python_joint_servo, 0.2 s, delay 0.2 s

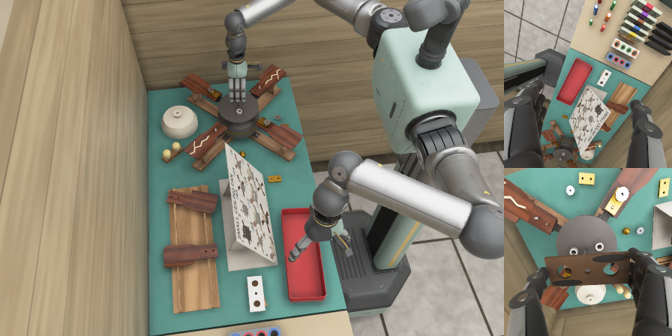R joints 89 60 -103 87 -77 0 35, 530 -430 256, 0 -1 -100, 15 99 -1, 119, tips 0 -70 146, 23 67 147, 0 67 147, -23 67 147. L joints 162 61 -146 122 -84 30 -23, 407 380 500, 0 0 -100, 94 35 0, 126, tips 0 76 145, 23 -74 147, 0 -74 147, -23 -74 147. Torso joints 926. Base. Camera 632 833 1565, -7 -55 -83, -99 13 0
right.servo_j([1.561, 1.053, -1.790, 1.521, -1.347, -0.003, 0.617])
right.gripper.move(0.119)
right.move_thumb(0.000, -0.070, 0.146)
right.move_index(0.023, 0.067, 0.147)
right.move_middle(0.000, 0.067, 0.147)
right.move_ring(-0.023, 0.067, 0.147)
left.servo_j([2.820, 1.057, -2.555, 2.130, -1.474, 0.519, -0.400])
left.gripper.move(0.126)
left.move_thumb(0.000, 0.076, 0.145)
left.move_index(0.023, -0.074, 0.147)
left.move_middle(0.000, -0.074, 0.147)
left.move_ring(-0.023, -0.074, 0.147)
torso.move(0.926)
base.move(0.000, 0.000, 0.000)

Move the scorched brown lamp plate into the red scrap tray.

right.servo_j([1.738, 0.979, -2.003, 1.736, -1.279, 0.036, 0.497])
right.gripper.move(0.104)
right.move_thumb(0.000, -0.051, 0.149)
right.move_index(0.023, 0.058, 0.149)
right.move_middle(0.000, 0.057, 0.149)
right.move_ring(-0.023, 0.058, 0.149)
left.servo_j([2.817, 1.059, -2.545, 2.126, -1.484, 0.522, -0.404])
torso.move(0.924)
